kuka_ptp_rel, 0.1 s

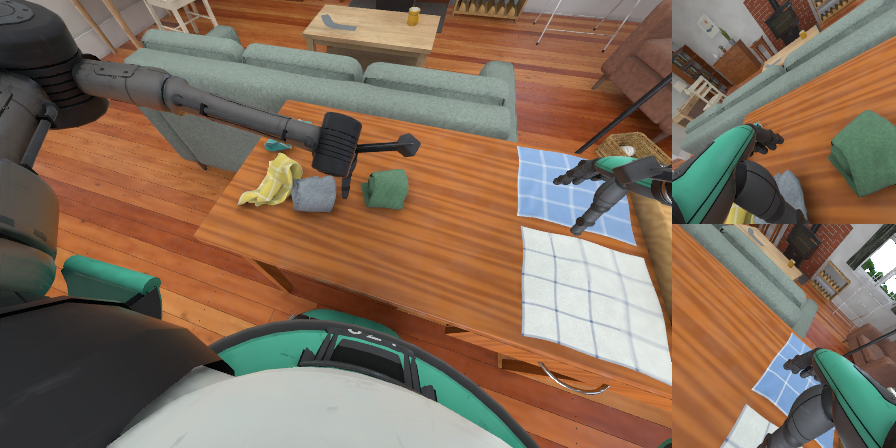R joints -4 81 4 123 57 -57 36, 465 -345 899, 0 -1 -100, 100 4 0, 96, tips 15 -12 123, 21 103 125, 4 106 125, -12 106 122, -28 103 103. L joints 99 42 -108 127 39 -88 109, 453 101 885, 8 2 -100, -95 -29 -9, 96, tips 15 11 123, 21 -106 124, 4 -105 125, -13 -106 122, -28 -104 103. Torso joints 243. Base. Head 15 55. Camera 121 18 1276, 45 15 -88, 26 -97 -3

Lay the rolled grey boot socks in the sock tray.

R: PTP_REL {A1 6.08, A2 -3.16, A3 -5.10, A4 0.20, A5 -1.82, A6 -2.91, A7 -0.40}
L: PTP_REL {A1 0.15, A2 2.88, A3 -1.57, A4 1.91, A5 -2.14, A6 0.91, A7 0.00}
